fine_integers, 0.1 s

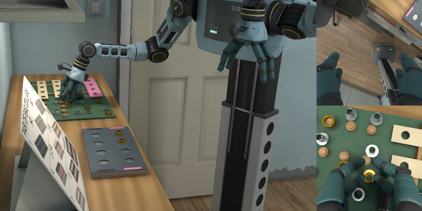R 396 -585 892, 40 -12 -91, -30 -95 0, 15, tips 19 -15 131, 19 16 131, -19 17 131, -19 -17 131. L 431 289 1210, 0 0 -100, 0 -100 0, 112, tips 19 66 131, 19 -66 131, -19 -66 131, -19 66 131. Base. Camera 1382 870 1494, -69 -64 -34, -69 72 5
39564,-58468,89219,29722,-4642,6585,1475,1858,-1514,13122,1857,1582,13111,-1857,1679,13115,-1857,-1682,13112,43103,28851,120975,31405,13,-26,11170,1856,6611,13104,1857,-6609,13104,-1857,-6608,13104,-1857,6614,13101,0,0,0

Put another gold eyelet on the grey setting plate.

39548,-58428,89262,29716,-4652,6588,598,1858,-1013,13122,1857,1081,13111,-1857,1185,13116,-1857,-1191,13115,43089,28869,120978,31407,13,-13,11170,1856,6611,13104,1857,-6609,13104,-1857,-6608,13104,-1857,6614,13101,-11,-12,0
